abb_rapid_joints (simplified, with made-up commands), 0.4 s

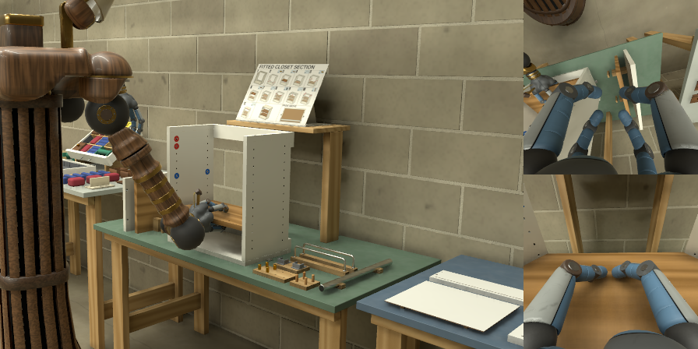R joints 20 33 -99 90 -59 -60 -129, 699 195 147, 96 29 -3, 19 -67 -72, 30, tips 0 -22 176, 20 -3 175, -6 28 178, -24 10 176. L joints 104 83 -66 130 96 -102 -20, 423 552 458, 20 -1 -98, -69 71 -14, 50, tips 0 35 179, 35 0 179, 0 -35 179, -35 0 179. Torso joints 347. Base. Camera -460 -1976 726, 52 84 -16, 85 -52 2
T_ROB_R: MoveAbsJ [20.1,32.8,-98.9,90.0,-58.8,-60.4,-128.9], v10, fine, tool0;
T_ROB_R: g_MoveTo 30.4;
T_ROB_R: Set_thumb [0.0,-22.4,175.9];
T_ROB_R: Set_index [19.6,-3.3,174.6];
T_ROB_R: Set_middle [-6.1,27.6,178.1];
T_ROB_R: Set_ring [-23.9,10.1,176.3];
T_ROB_L: MoveAbsJ [104.1,83.3,-65.6,130.0,95.9,-102.4,-20.4], v10, fine, tool0;
T_ROB_L: g_MoveTo 50.4;
T_ROB_L: Set_thumb [0.0,34.9,178.7];
T_ROB_L: Set_index [35.0,-0.5,178.5];
T_ROB_L: Set_middle [-0.2,-35.1,178.9];
T_ROB_L: Set_ring [-34.7,0.4,178.6];
Set_torso [347.2];
Set_base [0.0,0.0,0.0];

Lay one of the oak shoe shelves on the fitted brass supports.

T_ROB_R: g_MoveTo 44.3;
T_ROB_R: Set_thumb [0.0,-31.8,178.3];
T_ROB_R: Set_index [32.1,-0.4,178.6];
T_ROB_R: Set_middle [-0.1,32.4,178.7];
T_ROB_R: Set_ring [-32.0,1.5,178.3];
T_ROB_L: g_MoveTo 50.3;
T_ROB_L: Set_thumb [0.0,34.8,178.7];
T_ROB_L: Set_index [35.1,-0.4,178.5];
T_ROB_L: Set_middle [0.0,-35.1,178.2];
T_ROB_L: Set_ring [-34.2,0.3,178.7];
